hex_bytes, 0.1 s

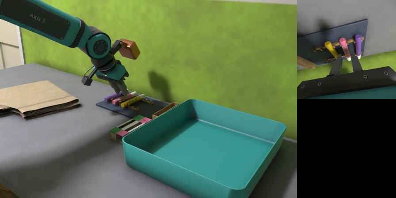R -89 363 970, 32 85 42, -79 0 61, 26. Camera 1197, 1 37 93, 100 -2 0

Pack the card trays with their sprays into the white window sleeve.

82A80584A800800800C37
